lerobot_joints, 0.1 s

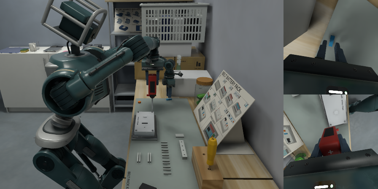R joints 121 -16 -102 71 -55 82 -9, 368 163 228, 0 -1 -100, -100 1 0, 42. L joints 100 64 -116 84 96 -73 30, 481 433 44, 0 0 -100, 22 -98 0, 24. Torso joints 295. Base. Camera 355 -1007 643, -4 92 -38, 100 3 -1
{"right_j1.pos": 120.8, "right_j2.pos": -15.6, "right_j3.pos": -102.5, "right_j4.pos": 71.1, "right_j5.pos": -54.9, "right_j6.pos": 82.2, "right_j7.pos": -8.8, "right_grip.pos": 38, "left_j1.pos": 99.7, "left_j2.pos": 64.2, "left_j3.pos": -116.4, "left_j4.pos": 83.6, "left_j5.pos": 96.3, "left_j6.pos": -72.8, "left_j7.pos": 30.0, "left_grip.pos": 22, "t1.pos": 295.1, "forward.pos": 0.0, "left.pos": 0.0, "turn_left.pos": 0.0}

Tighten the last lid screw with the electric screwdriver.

{"right_j1.pos": 119.9, "right_j2.pos": -15.8, "right_j3.pos": -103.2, "right_j4.pos": 71.5, "right_j5.pos": -55.4, "right_j6.pos": 81.2, "right_j7.pos": -8.7, "right_grip.pos": 29, "left_j1.pos": 99.6, "left_j2.pos": 64.1, "left_j3.pos": -116.4, "left_j4.pos": 83.3, "left_j5.pos": 96.5, "left_j6.pos": -72.9, "left_j7.pos": 29.8, "left_grip.pos": 22, "t1.pos": 294.4, "forward.pos": 0.0, "left.pos": 0.0, "turn_left.pos": 0.0}
